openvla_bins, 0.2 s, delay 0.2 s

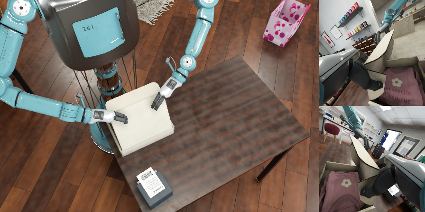R -185 60 1287, 39 27 88, 92 -1 -40, 66, tips 14 5 124, 21 87 125, 4 84 125. L -7 -18 1329, -39 60 70, 41 -56 72, 60, tips 15 -8 124, 21 -85 125, 4 -82 125. Base. Camera 1334, -2 -52 -86

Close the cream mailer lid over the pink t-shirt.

125 125 136 115 134 124 186 128 128 128 128 128 128 128 128 128 125 125 136 116 133 125 165 128 130 128 128 126 128 128 127 128 128 128 128
